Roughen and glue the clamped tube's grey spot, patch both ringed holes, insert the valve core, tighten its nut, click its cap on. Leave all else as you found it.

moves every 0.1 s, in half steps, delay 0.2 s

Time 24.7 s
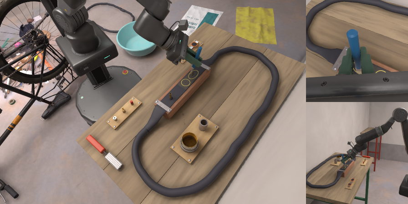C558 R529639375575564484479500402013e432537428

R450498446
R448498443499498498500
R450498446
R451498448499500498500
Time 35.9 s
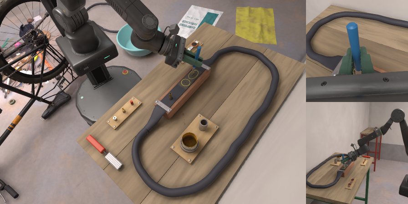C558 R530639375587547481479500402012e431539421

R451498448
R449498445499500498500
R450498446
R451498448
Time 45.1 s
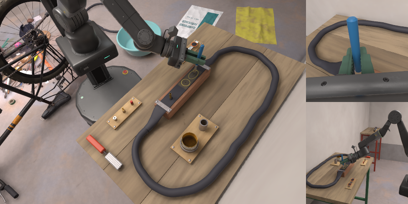C558 R533640377592536482481502402012e433542417

R448500443
R449500445
R450500446
R452500446
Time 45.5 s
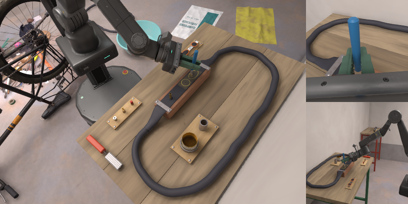C558 R525640368591537483481502402013e429541413

R455500448
R470500470
R489500490
hold
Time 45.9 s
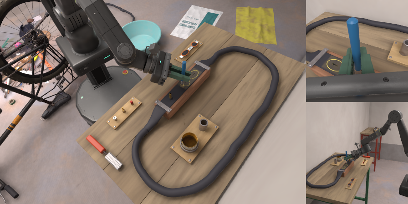C558 R515640357591537483481502402012e425542408

hold
R522500523500498500500
R543500544
R552500557501500497500
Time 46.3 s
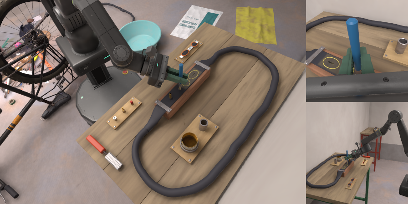C558 R514640356591537483481502402012e424542408

R549498561
R547498557
R546498555
R544498554
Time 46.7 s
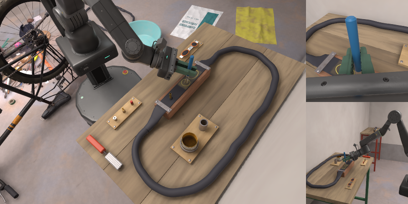C558 R524640365592536483481502402012e429542412

R539498548
R505498511
R470498470499498498500
R450498446
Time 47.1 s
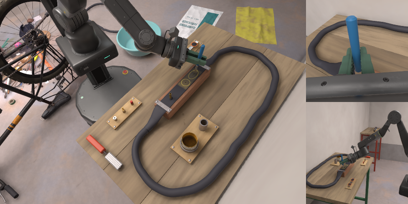C558 R534640377592536483481502402012e433542417

R449500445499500498500
R450500446
R450500446
R450500446
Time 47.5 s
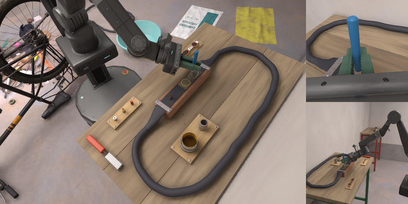C558 R526640368592535484482503402012e430542412

R458500454
R489500490499500498500
R525500530
R546500555
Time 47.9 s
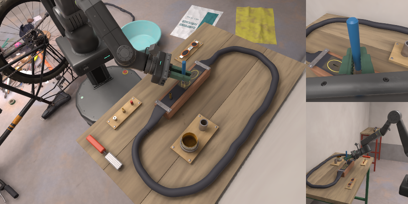C558 R516640357592535484482503402012e425542407

R549500561
R546500558
R547500557
R547500557501500497500
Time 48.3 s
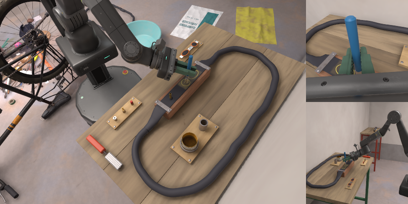C558 R523640365592534483481502402013e429542411

R539500550
R506500513
R471500472
R451500448
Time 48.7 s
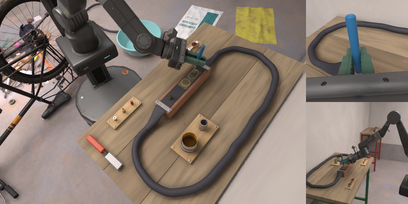C558 R533641376593533483481502402013e434543415

R448500443
R448500443497500499500
R448502443
R450502442
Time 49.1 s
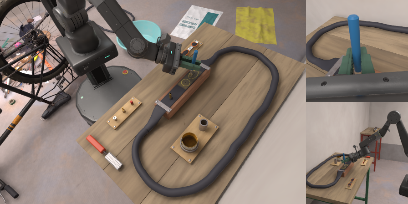C558 R526640369593533484482504402013e430543412

R454502445
R467502465
hold
hold
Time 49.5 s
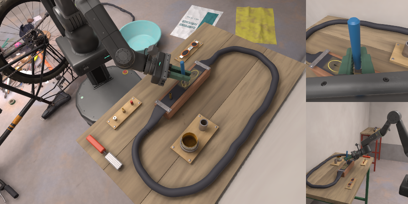C558 R516641357593532484482503402013e425543406

hold
R516500519500500500500
R533500542501498502500
R545500556
